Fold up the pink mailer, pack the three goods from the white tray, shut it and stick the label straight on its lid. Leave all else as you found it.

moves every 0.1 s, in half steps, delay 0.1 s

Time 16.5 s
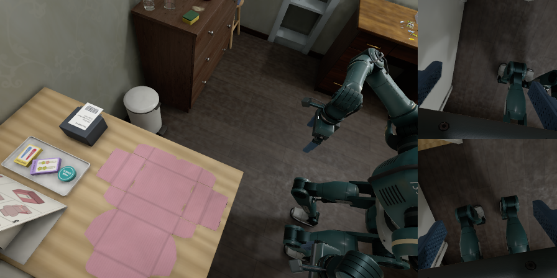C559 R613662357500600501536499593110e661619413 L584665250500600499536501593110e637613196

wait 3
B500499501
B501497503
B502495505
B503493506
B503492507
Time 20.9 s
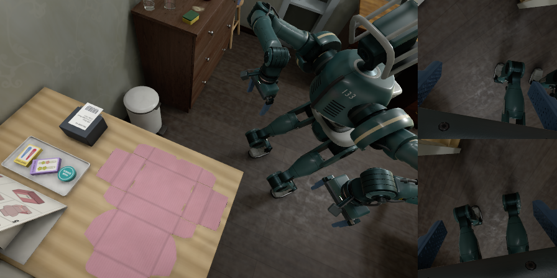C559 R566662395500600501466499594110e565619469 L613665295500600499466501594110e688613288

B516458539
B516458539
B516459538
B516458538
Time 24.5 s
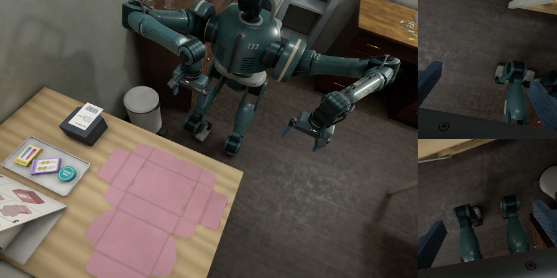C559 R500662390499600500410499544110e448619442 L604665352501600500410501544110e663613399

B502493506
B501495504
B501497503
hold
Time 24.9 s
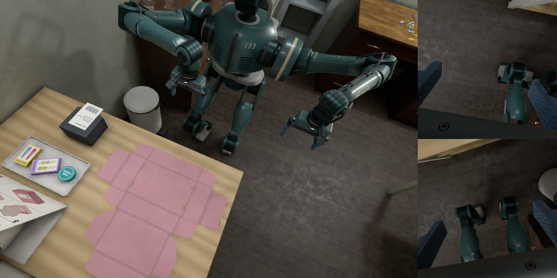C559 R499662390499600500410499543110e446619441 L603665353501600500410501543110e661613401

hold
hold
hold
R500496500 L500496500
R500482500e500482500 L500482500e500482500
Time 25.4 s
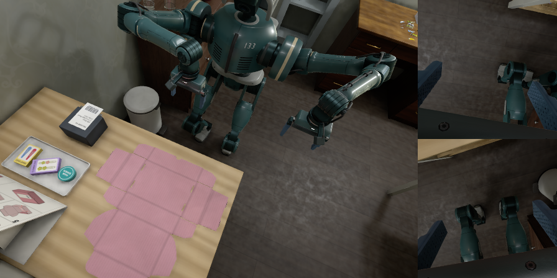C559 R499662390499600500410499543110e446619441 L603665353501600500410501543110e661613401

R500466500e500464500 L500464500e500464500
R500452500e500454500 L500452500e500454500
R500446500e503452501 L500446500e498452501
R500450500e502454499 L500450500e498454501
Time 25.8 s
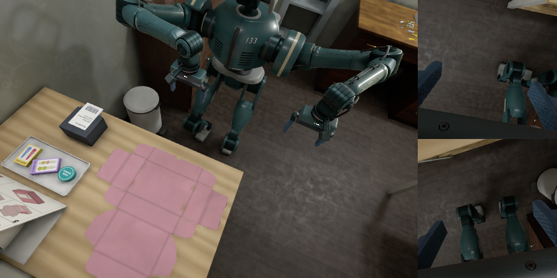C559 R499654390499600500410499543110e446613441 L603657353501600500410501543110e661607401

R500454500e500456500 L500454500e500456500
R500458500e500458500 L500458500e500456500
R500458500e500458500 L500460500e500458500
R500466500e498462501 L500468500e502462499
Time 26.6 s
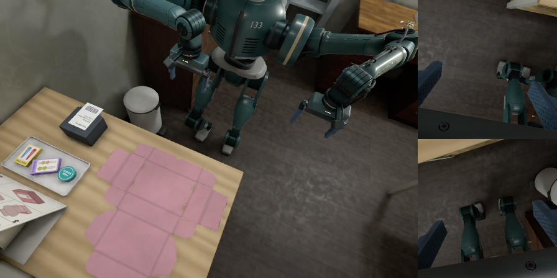C559 R499641390499600500410499543110e446597441 L603644353501600500410501543110e662591401

hold
hold
hold
L500502496498500501500
L502504486495498503500
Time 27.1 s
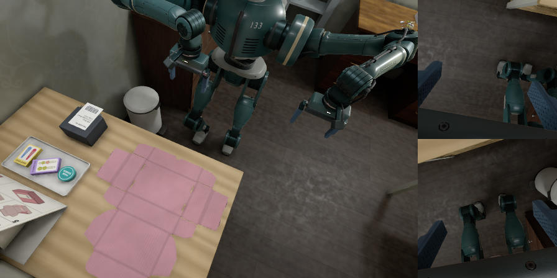C559 R499641390499600500410499543110e446597441 L603643353500600499410501543110e662591401

L504508476492496506500
L504510467486496509500
L507514459483496510500e513518505
L509516449479496512500e514520507
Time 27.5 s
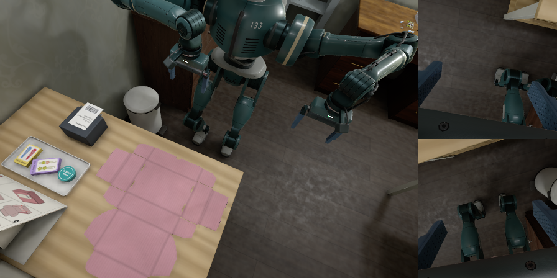C559 R499641390499600500410499543110e446597441 L604646346495599491408499540110e664595401

L511518439476494514500e516528506
L512520432471494514500e518536505
L515520424468494515500e518540505
L518520421465496515500e520548506
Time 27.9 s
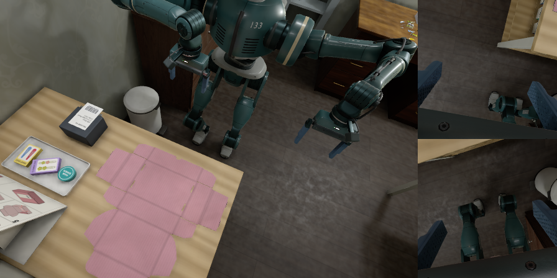C559 R499641390499600500410499543110e446597441 L607650332485595471407497537110e667601402

L518520416463496515500e520554506
L517520414459498515500e517560503
L513520416456500514500e515562504
L510518418453504513500e513568505
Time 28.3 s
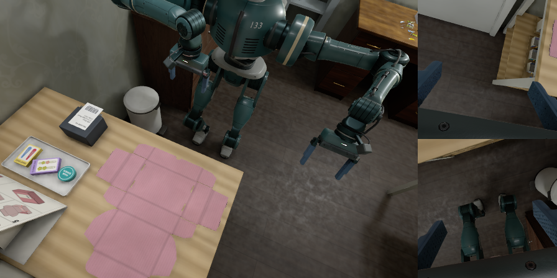C559 R499641390499600500410499543110e446597441 L610653317477583449407497537110e670610403

L502518421451506512500e509574500
Re500500500 L492518428450510511500e504576498
L481516436448514507500e499576498
L472512445445520500500e490580494
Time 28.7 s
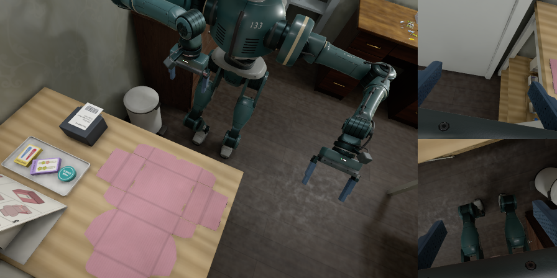C559 R499641390499600500410499543110e446597441 L610657301467558426410502543110e672624403

L461504455442524494500e484578490
L452498465444524485500e481564487
L448494474443524474500e475558481
L440484480442526466500e475546481
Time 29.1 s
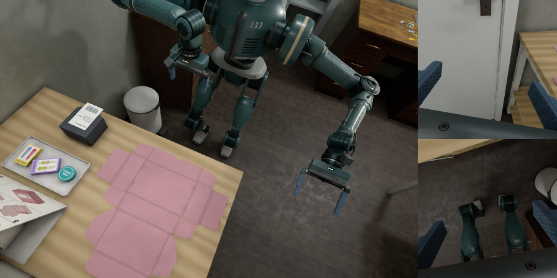C559 R499641390499600500410499543110e446597441 L600658292454525415421532552110e668642400

L430486487442526461500e471542476
L417484493443528459500
L403486502441530455500
L391488512440534453500
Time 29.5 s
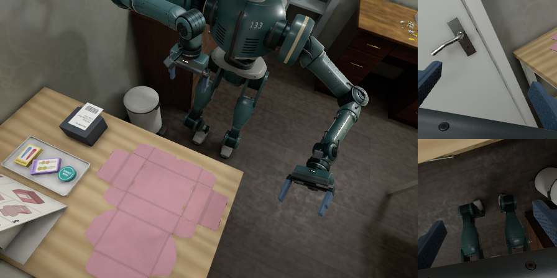C559 R499641390499600500410499543110e446597441 L582655291440505420448573543110e660651394

L381492524439536451500
L374496533438538450500
L369502542437540448500e450512460
L369510551436540449500e448510461
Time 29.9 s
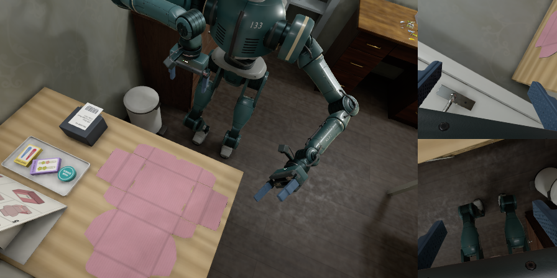C559 R499641390499600500410499543110e446597441 L557654298421497439486598514110e651654386

L365522560433544443500e445504460
L370526562430544442500e442496457
L391532559434542445500e445488460
L403538557437542446500e446482461
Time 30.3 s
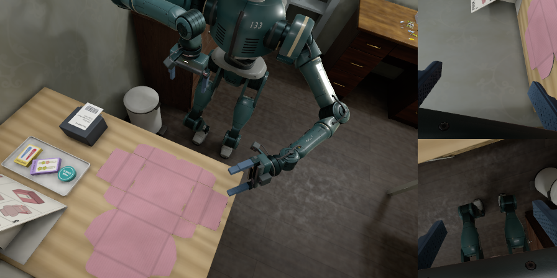C559 R499641390499600500410499543110e446597441 L533659309407506463519593470110e642654380

L414544552436540444500e447476463
L427548542436538444500e448470465
L444548531438536445500e450470469
L457546521439534447500
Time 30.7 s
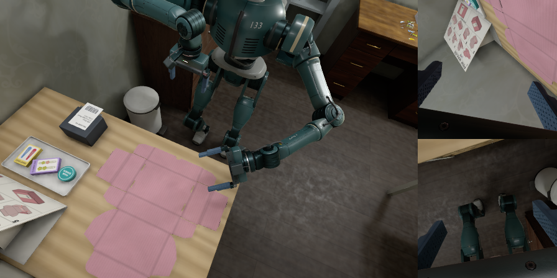C559 R499641390499600500410499543110e446597441 L515670320408535484533551421110e628648371

L468542511442532448500
L479536499445528449500
L489528490445526451500
L496522482449524453500
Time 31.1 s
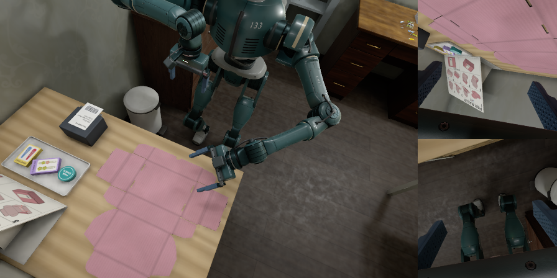C559 R499641390499600500410499543110e446597441 L510678320422560483523502403110e618641366

L501514475453520456500
L506508471456516459500
L508500470460514462500
L508494470462512467500
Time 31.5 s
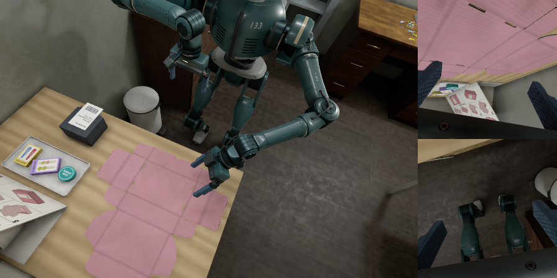C559 R499641390499600500410499543110e446597441 L511680316437572472507469405110e613635364

L510490469467510472500
L509490472472508474500
L508488474476506478500
L506490480481504483500
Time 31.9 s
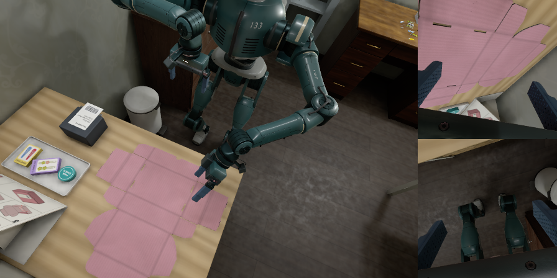C559 R499641390499600500410499543110e446597441 L512678309449576459492448415110e608630363

L506490484485502487500
L505494491492502493500
L503496496496500497500
hold
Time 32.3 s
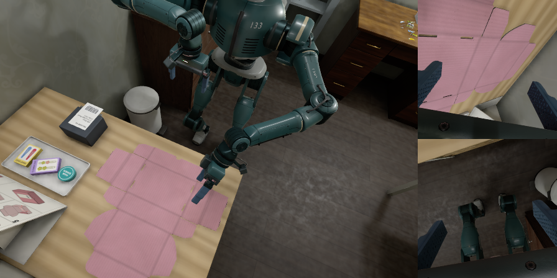C559 R499641390499600500410499543110e446597441 L513676306454575453486442420110e606627363

hold
hold
R497504488496506497500
R487514464490524494500
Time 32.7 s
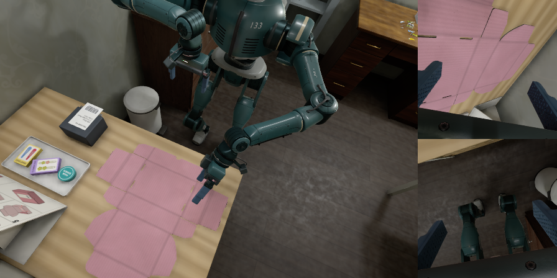C559 R499641389500600499410500544110e446597441 L513676306454575452486441420110e606627363

R471526430482546486500
R447540394472568478500
R418552371466586474500e469558510
R385564360460598472500e467568514
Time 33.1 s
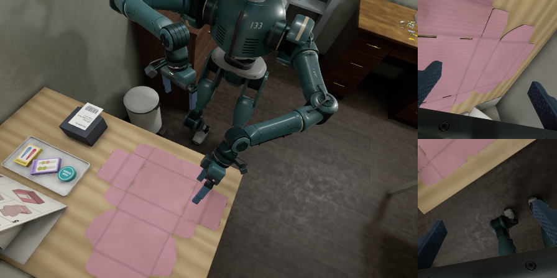C559 R488649369508597479440521577110e442605442 L513676306454575453486441420110e606627363

R355572363458604471500e466572521
R329580382457602474500
R323580412459590480500
R332572441464576484500
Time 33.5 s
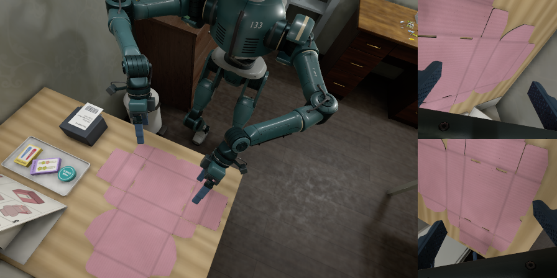C559 R455665346498586449507551586110e436619446 L513676306454575453486441420110e606627363

R352562464468562489500
R386548484476544492500
R431530495485526496500
R471510499
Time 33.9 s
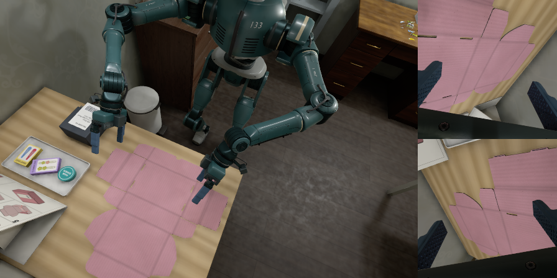C559 R431675342484576437537563568110e433627451 L513676306454575453486441420110e606627363

hold
hold
hold
R508524498499500498460 L509524496501500497460
R513546496499500498460 L521546492500502496460
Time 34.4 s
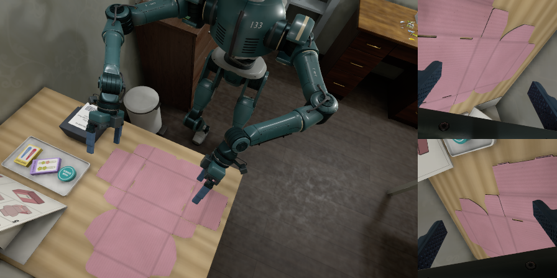C559 R430676341483576437537564567110e433628451 L513676306454575453486441420110e606628363

R515560495499500498460 L527560492502502495460
R517556494499500498460 L528558493502500495460
R515558495499500498460 L528558493502500495460
R515556495499500498460 L527560492500500496460
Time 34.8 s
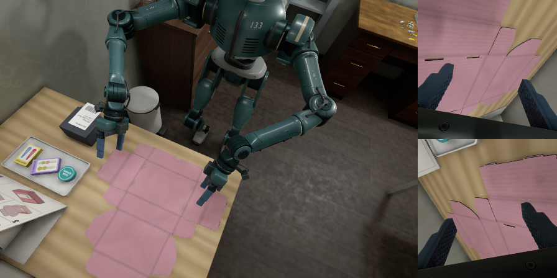C559 R434688340485576436538564567074e435634449 L519688305457578454483443420074e608633364

R513556496499500498460 L527558492500502496460
R512548497499500498460 L523554493502502495460
R505534497499500498460 L515542495501500497460
R504522498499500498460 L506526499499500498460
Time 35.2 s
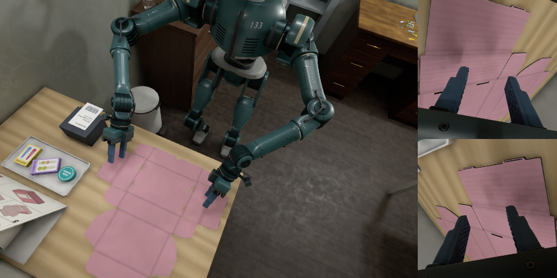C559 R436699340486575436539564566038e437639447 L524700303460580455480444419038e609637364

R500514500500500500466 L503516501500500500466
R500514500 L500514500
R500514500 L499516498
R500514500 L497514499
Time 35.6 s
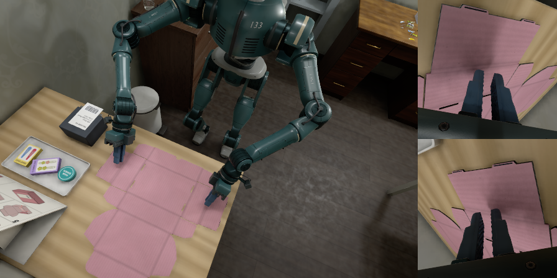C559 R436702339486575436539564566002e438640447 L525704303460579455480444419002e609639365

R500508500 L500510500
hold
hold
hold
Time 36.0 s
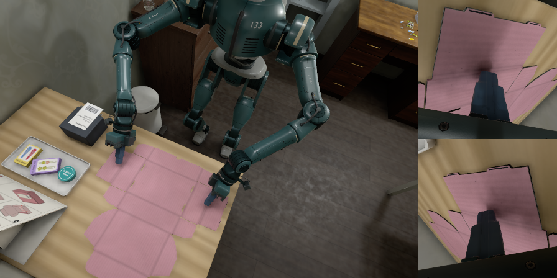C559 R437703339486575436539564566000e438641446 L525706303459579455480444419000e608640365

R500506500 L500504500
R500512500 L500510500
hold
hold
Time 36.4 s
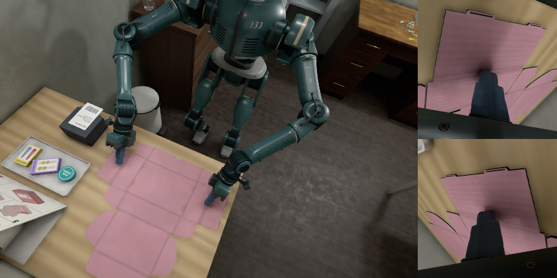C559 R436705339486575436539564566000e438642446 L525706303459579454480444420000e608640365

hold
hold
R502508499
R502514499
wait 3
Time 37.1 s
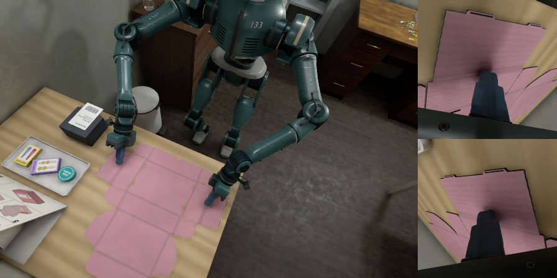C559 R436705339485575435539564566000e439642446 L525706303459579454481444420000e608640365

R510512511507500497500 L508512512506502495500
R518514524513498494500 L517514525512504492500
R527514538518496491500 L525516539519504489500
R532514544523496489500e490482507 L530518545522504485500
R535516550527494487500e491482504 L534518553524506484500
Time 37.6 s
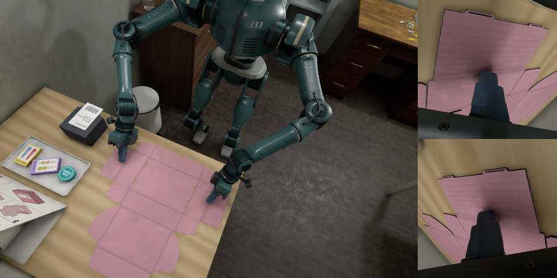C559 R439705343488579440540559570000e437641448 L527706307462583460477449417000e610639365

R539516554529494486500e492490511 L537518555525506483500
R541516558530494488500 L539520559528506484500
R542516560532494487500 L543520562530506484500
R543516562532494487500 L544520563529506482500
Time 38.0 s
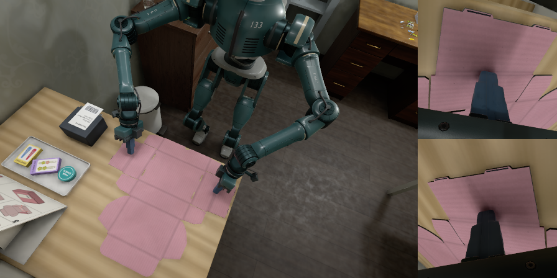C559 R447705354498590456542541581000e435637450 L535707318470592477469467411000e616636365

R541516562530494488500 L544520563527506483500
R539516559528494489500 L541520562528506484500
R538516557528496489500 L542520560526504485500
R537516555526496490500 L539520554524504486500
